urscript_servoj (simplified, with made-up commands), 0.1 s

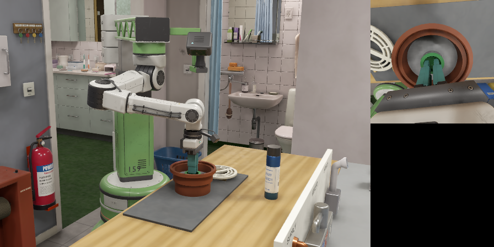R joints 44 87 -100 112 -97 82 15, 712 82 90, 0 0 -100, 81 -58 -1, 11. Torso joints 308. Base. Camera 2078 -364 591, -93 28 -22, 29 96 1
servoj([0.7740, 1.5176, -1.7484, 1.9629, -1.6848, 1.4238, 0.2551])
rq_move(225)
set_torso([0.308])
set_base([0.000, 0.000, 0.0000])

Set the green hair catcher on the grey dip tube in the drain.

rq_move(184)
set_base([0.000, 0.000, 0.0002])
